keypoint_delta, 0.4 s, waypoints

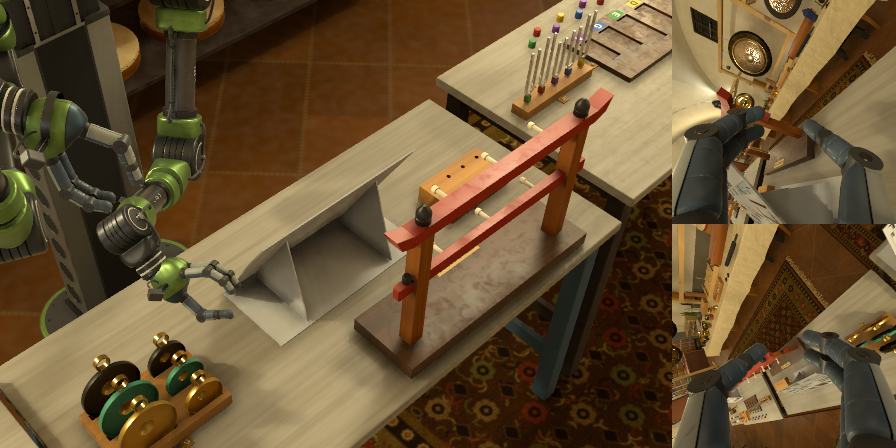R -283 877 899, 65 74 -19, -76 64 -10, 40, tips 0 -28 145, 12 28 147, -12 29 146. L -189 1360 1100, 93 7 -35, -18 94 -30, 43, tips 0 31 145, 12 -29 146, -12 -29 147. Base. Camera 1587, 1 72 69, 100 -1 0

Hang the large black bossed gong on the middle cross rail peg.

R500501500504496500497502499t500500500i500500500m500500500 L371504502468525465503542496t500500500i500500500m500500500 B500500500
